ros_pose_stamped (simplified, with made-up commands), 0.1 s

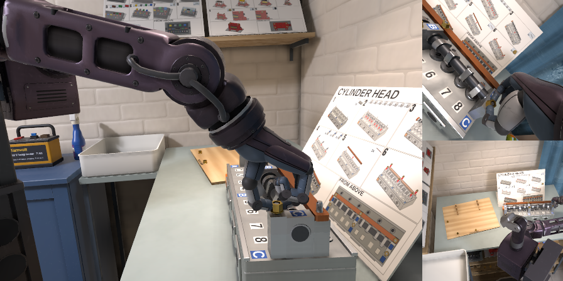R 78 -658 131, 0 1 -100, 77 -64 -1, 3, tips 15 28 91, 15 49 92, 5 38 58, -8 33 53, -18 33 48. Base. Camera -214 -808 294, 74 64 -21, 65 -76 -5
pose: {position: {x: 0.0778, y: -0.6580, z: 0.1312}, orientation: {x: -0.905, y: -0.424, z: 0.001, w: 0.004}}
gripper: {position: 0.0034}
thumb: {thumb_x: 0.0153, thumb_y: 0.0276, thumb_z: 0.0906}
index: {index_x: 0.0152, index_y: 0.0493, index_z: 0.0923}
middle: {middle_x: 0.0053, middle_y: 0.0378, middle_z: 0.0580}
ring: {ring_x: -0.0080, ring_y: 0.0333, ring_z: 0.0533}
little: {little_x: -0.0179, little_y: 0.0333, little_z: 0.0479}
base: {forward: 0.0000, left: 0.0000, turn_left: 0.000}

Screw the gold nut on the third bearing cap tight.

pose: {position: {x: 0.0776, y: -0.6576, z: 0.1311}, orientation: {x: -0.906, y: -0.424, z: 0.001, w: 0.004}}
gripper: {position: 0.0088}
thumb: {thumb_x: 0.0163, thumb_y: 0.0236, thumb_z: 0.0896}
index: {index_x: 0.0142, index_y: 0.0543, index_z: 0.0913}
middle: {middle_x: 0.0053, middle_y: 0.0378, middle_z: 0.0573}
ring: {ring_x: -0.0080, ring_y: 0.0333, ring_z: 0.0534}
little: {little_x: -0.0177, little_y: 0.0333, little_z: 0.0479}
